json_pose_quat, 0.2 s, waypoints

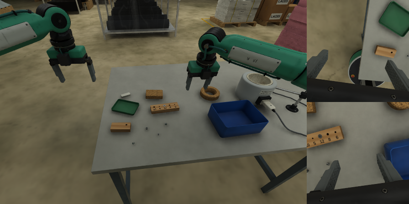R 657 -219 1029, 12 2 -99, 5 -100 -1, 70. L 640 268 1097, 0 0 -100, 0 -100 0, 110. Camera 140 -4 1411, 74 -3 -67, -5 -100 0
{"right": {"position": [0.657, -0.219, 1.029], "rotation": [0.007, -0.998, -0.026, -0.061], "gripper": 0.070}, "left": {"position": [0.640, 0.268, 1.097], "rotation": [0.000, -1.000, 0.000, 0.001], "gripper": 0.110}}

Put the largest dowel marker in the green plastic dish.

{"right": {"position": [0.684, -0.144, 0.985], "rotation": [0.023, -0.979, -0.079, -0.185], "gripper": 0.027}, "left": {"position": [0.639, 0.268, 1.097]}}
